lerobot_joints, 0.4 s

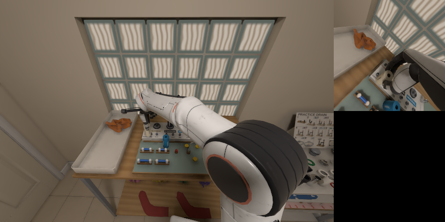R joints -41 12 97 -30 43 19, 558 410 180, -1 -1 -100, 92 39 -1, 33, tips 21 39 176, 33 94 178, 9 93 178, -14 60 80, -31 59 72. Torso joints 494. Base. Camera 26 174 697, 80 15 -58, 19 -98 0
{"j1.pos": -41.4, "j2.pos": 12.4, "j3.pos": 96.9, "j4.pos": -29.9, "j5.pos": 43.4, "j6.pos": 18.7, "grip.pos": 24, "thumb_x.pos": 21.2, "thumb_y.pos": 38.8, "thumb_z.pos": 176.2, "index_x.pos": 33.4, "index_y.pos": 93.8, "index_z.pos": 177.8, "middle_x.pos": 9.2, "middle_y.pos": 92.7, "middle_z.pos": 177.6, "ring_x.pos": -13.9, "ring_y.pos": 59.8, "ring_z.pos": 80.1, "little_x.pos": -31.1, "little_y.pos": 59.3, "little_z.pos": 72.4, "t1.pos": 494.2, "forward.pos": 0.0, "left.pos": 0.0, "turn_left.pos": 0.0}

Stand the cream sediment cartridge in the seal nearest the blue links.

{"j1.pos": -32.0, "j2.pos": 22.6, "j3.pos": 81.9, "j4.pos": -15.6, "j5.pos": 45.7, "j6.pos": -6.4, "grip.pos": 13, "thumb_x.pos": 22.3, "thumb_y.pos": 52.1, "thumb_z.pos": 173.2, "index_x.pos": 32.4, "index_y.pos": 87.6, "index_z.pos": 176.2, "middle_x.pos": 9.1, "middle_y.pos": 87.5, "middle_z.pos": 175.7, "ring_x.pos": -14.9, "ring_y.pos": 61.5, "ring_z.pos": 79.3, "little_x.pos": -30.3, "little_y.pos": 58.7, "little_z.pos": 72.8, "t1.pos": 494.2, "forward.pos": 0.0, "left.pos": -0.1, "turn_left.pos": 0.0}
